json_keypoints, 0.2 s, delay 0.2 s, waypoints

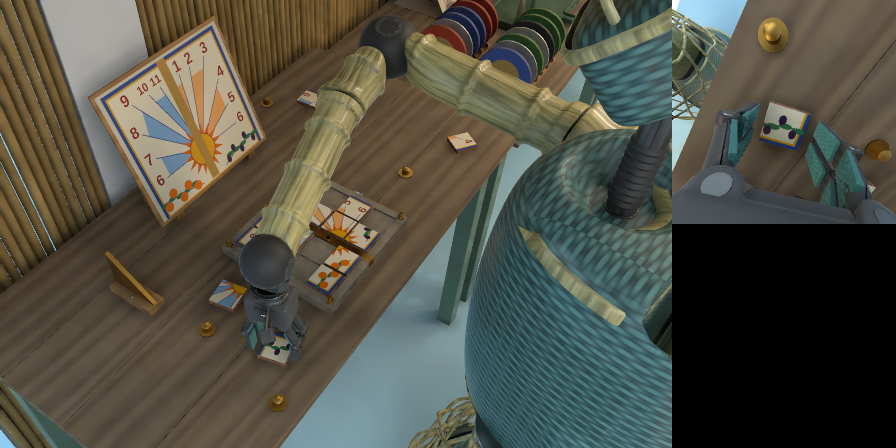R 441 282 36, 0 0 -100, 90 44 0, 71. Base. Camera -109 682 1095, 47 -48 -74, -71 -71 0
{"arm": {"points": [440.7, 282.1, 156.2, 400.1, 261.6, 36.1, 482.0, 301.7, 36.2]}, "base": [0.0, 0.0, 0.000]}

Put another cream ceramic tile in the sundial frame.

{"arm": {"points": [441.7, 281.3, 146.0, 405.3, 263.5, 26.0, 478.6, 298.4, 26.1]}, "base": [0.0, 0.0, -0.001]}
